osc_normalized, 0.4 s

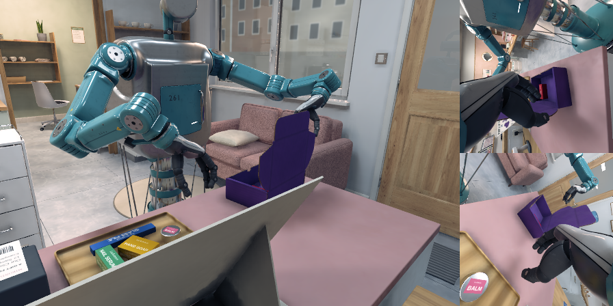R 526 -291 923, 37 -2 -93, 6 100 1, 49, tips 16 15 124, 21 79 126, 4 79 125. L 570 194 978, 44 -37 -82, 68 73 4, 36, tips 15 -21 124, 21 -73 125, 4 -73 125. Base. Camera 1012 -741 1223, -62 72 -31, 76 65 2

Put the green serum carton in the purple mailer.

[-0.008, -0.668, -0.011, -0.013, -0.076, -0.041, -0.03, 0.000, 0.000, 0.000, 0.000, 0.000, 0.000, 0.000, 0.000, 0.000, 0.000, 0.000, 0.000, 0.000, 0.000, 0.000, 0.24, 0.000, 0.000, 0.000, 0.000, 0.000, 0.000, 0.000, 0.000, 0.000, 0.000, 0.000, 0.000]
